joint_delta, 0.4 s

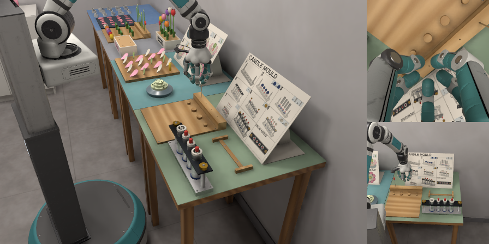R joints 27 33 105 0 41 -4, 530 -238 189, 1 0 -100, 92 -38 1, 24, tips 0 -20 146, 19 -6 146, 12 16 147, -12 17 147, -19 -6 146. Torso joints 785. Camera -177 -1219 799, 45 69 -56, 84 -54 0

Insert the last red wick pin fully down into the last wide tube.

R404560423499517592501t500500500i500500500m500500500r500500500l500500500
